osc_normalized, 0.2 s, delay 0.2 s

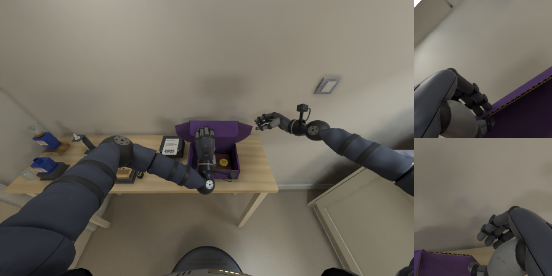R 626 -241 227, 18 83 -53, 98 -21 1, 34, tips 15 23 124, 21 71 126, 4 72 125, -12 72 122, -27 74 109. L 574 -12 228, 99 -1 -16, -16 0 -99, 8, tips 15 -34 124, 20 -56 126, 2 -58 126, -13 -55 122, -28 -64 109. Base. Head 0 46. Camera 129 -1 648, 70 0 -72, 0 -100 0

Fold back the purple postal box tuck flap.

[0.000, 0.000, 0.000, 0.000, 0.000, 0.000, 0.29, 0.000, 0.000, 0.000, 0.000, 0.000, 0.000, 0.000, 0.000, 0.000, 0.000, 0.000, 0.000, 0.000, 0.000, 0.000, 0.022, -0.004, -0.053, -0.009, -0.033, 0.000, 0.21, 0.000, 0.083, 0.008, 0.001, -0.103, 0.004, 0.006, -0.101, 0.002, 0.000, -0.115, 0.004, 0.000, -0.051, 0.006, 0.000, 0.000, 0.000, 0.000, 0.000]
